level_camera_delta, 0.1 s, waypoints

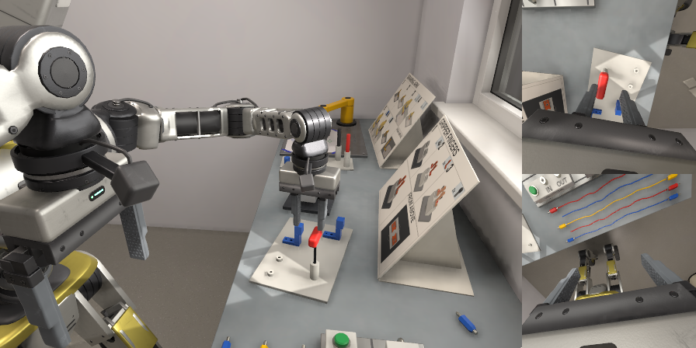R -168 249 279, 0 100 0, -30 0 -95, 110. L 82 420 640, 0 100 0, -92 0 40, 40. Base. Camera 577, -2 43 90, 100 4 0

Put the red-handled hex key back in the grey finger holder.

R500500501 L484486503500501501500 B500500500
